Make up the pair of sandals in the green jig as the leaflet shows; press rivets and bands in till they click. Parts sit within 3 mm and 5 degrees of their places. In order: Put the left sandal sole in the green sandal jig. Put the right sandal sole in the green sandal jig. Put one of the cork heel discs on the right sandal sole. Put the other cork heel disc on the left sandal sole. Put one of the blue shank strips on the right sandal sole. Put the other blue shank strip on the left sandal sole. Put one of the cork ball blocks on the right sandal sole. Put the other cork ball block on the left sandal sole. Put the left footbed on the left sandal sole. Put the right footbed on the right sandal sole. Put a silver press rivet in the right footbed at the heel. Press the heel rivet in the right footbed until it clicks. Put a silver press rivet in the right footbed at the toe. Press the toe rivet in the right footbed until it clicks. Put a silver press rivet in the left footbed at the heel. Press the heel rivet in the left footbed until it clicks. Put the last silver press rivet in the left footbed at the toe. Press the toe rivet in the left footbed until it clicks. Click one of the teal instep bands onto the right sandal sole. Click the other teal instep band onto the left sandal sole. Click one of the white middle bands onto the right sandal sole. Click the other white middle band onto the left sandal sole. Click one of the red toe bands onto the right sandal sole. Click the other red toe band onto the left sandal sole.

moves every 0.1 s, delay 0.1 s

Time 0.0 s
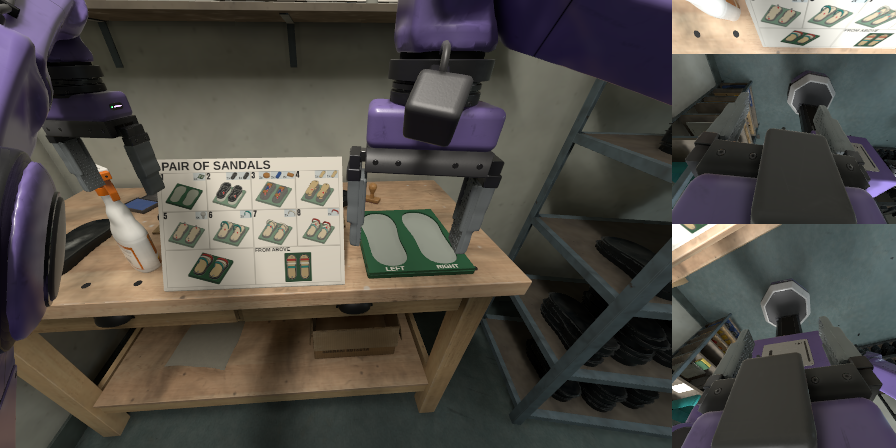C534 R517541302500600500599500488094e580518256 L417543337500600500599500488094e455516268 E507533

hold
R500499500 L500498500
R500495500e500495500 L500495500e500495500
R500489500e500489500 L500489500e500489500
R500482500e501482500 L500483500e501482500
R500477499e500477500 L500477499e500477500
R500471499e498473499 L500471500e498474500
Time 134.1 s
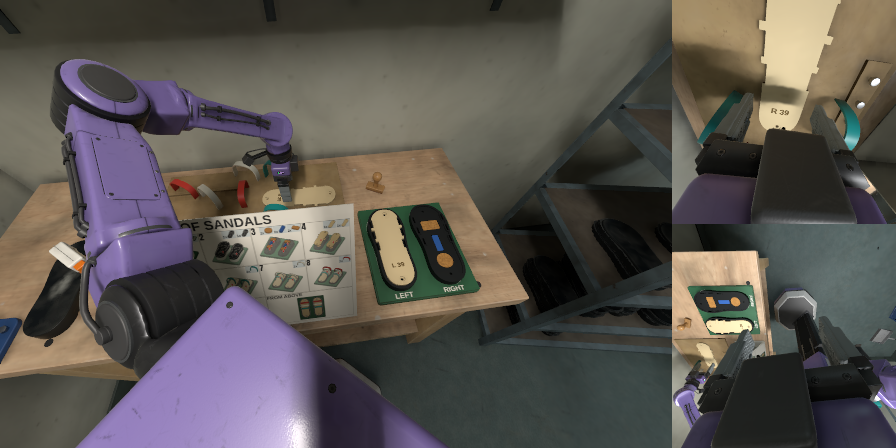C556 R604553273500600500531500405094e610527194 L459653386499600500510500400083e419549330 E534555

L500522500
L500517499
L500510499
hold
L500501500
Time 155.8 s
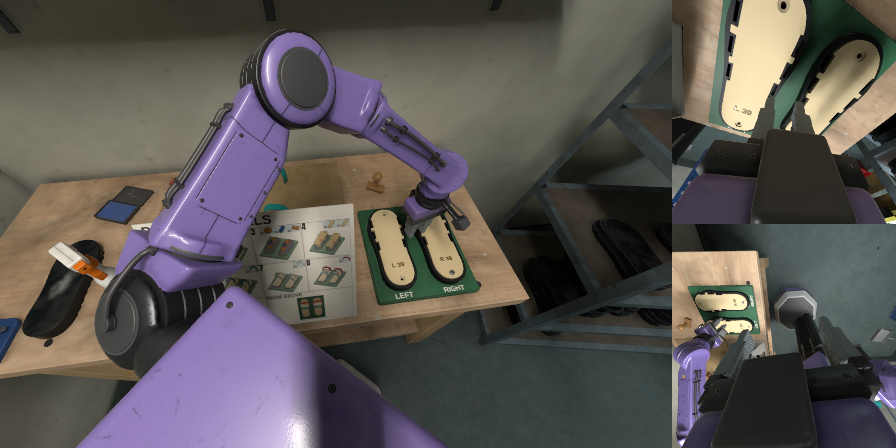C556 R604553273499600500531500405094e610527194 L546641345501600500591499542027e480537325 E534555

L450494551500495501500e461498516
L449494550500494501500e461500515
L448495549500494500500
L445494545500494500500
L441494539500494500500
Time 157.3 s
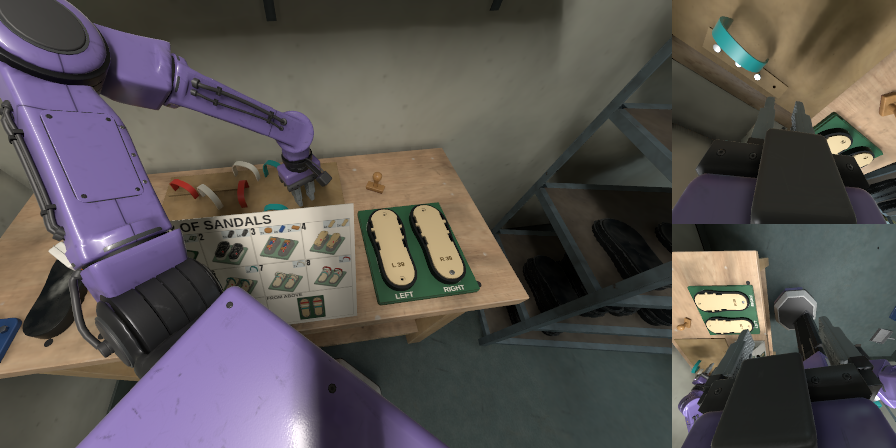C556 R604553273499600500531500405094e610527194 L471634359501600501580499560027e421526317 E534555

L472510483499498501500
L485514491
L495512497
hold
hold
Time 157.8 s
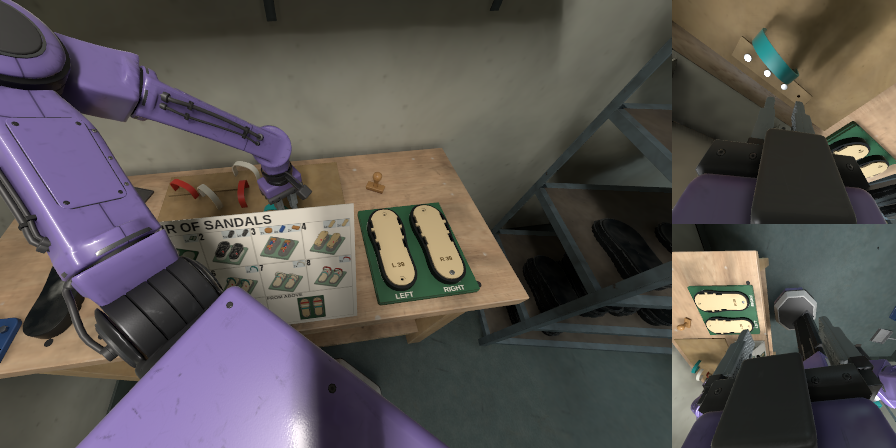C556 R604553273500600500531500405094e610527194 L464639354500600500579500562027e417527314 E534555

hold
hold
hold
hold
L500500501
hold
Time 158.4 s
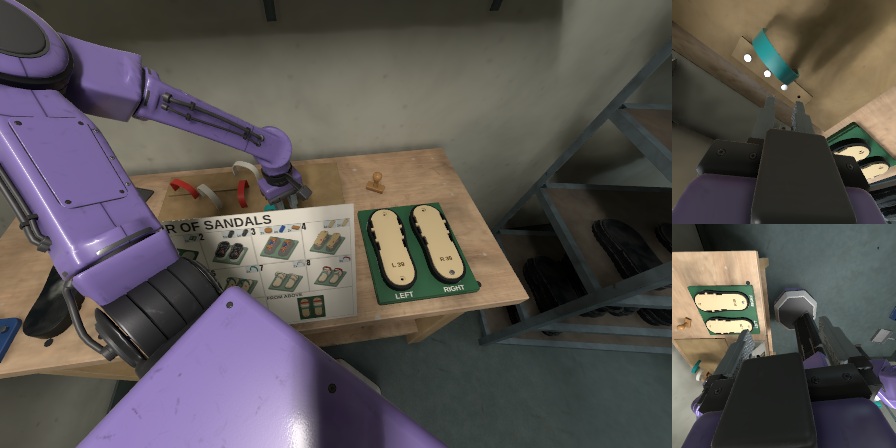C556 R604553273500600500531500405094e610527194 L464638355500600500579500562027e417527315 E534555

hold
hold
L500508500
L500518500
L500530500e507513517
L501537500e509518521
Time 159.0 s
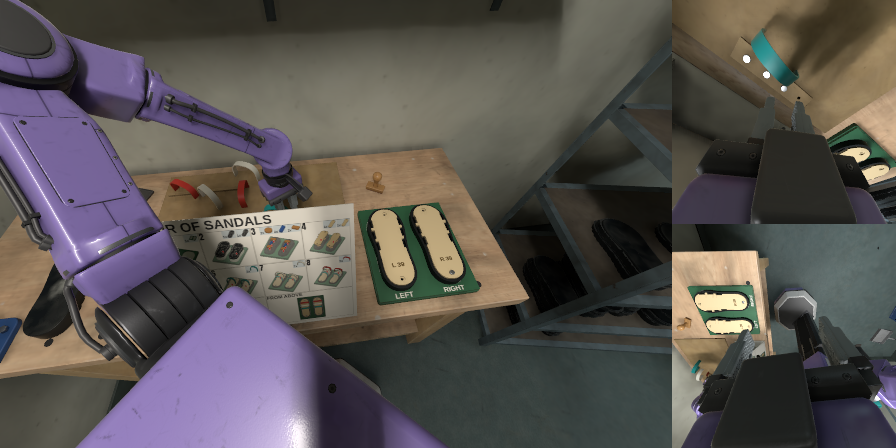C556 R604553273500600500531500405094e610527194 L464642355500600500579500562027e419529318 E534555

L501537500e509518520
L500532500e510516517
L500524500e508512513
L500518500e506509510
L500511500e503505506
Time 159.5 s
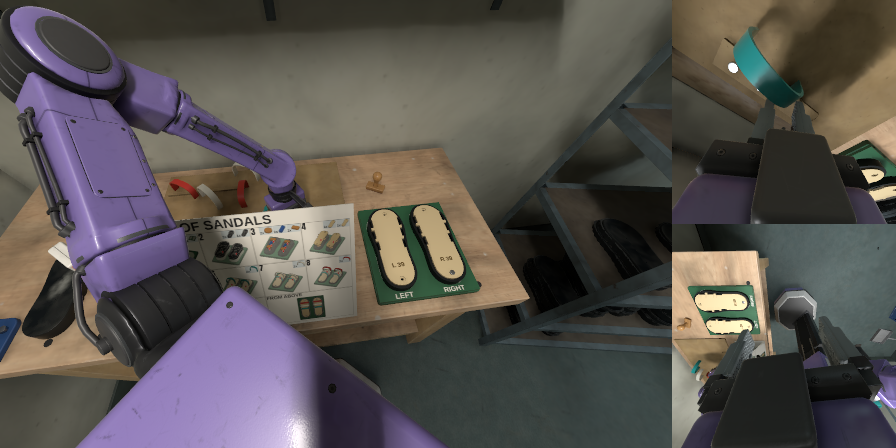C556 R604553273500600500531500405094e610527194 L464654355500600500579500562027e422534323 E534555

Le501502502
L500501500
hold
hold
L500499500501500500494
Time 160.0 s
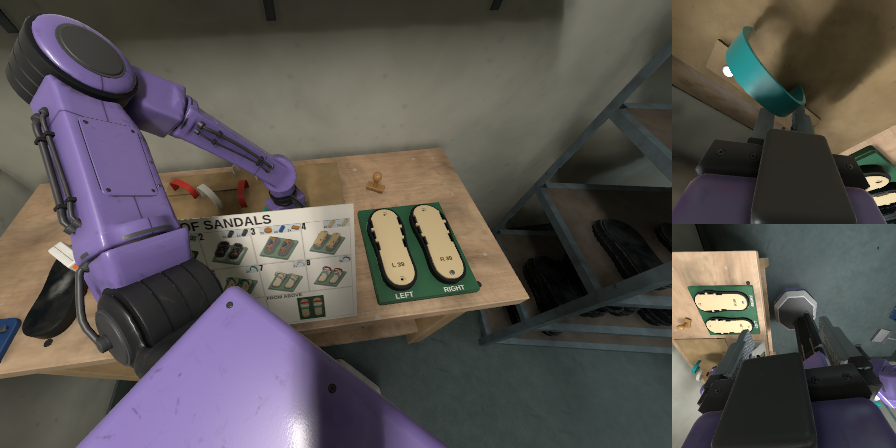C556 R604553273500600500531500405094e610527194 L464657355500600500579500562027e422536325 E534555

hold
L500500500500500500494
hold
L500500500500500500495
hold
